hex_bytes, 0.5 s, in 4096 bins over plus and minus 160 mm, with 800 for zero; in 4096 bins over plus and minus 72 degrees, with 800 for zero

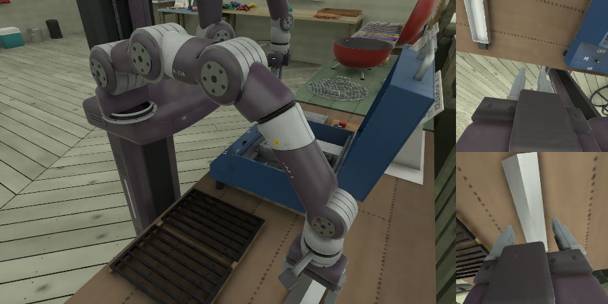R 163 544 304, -1 100 1, 78 1 -62, 80. L 188 376 1032, 0 100 0, -53 0 -85, 28. Base. Camera 594, 0 56 83, 100 0 0

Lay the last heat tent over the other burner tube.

7FF8019AF8027FF7F925B800800800800800800B45800800800
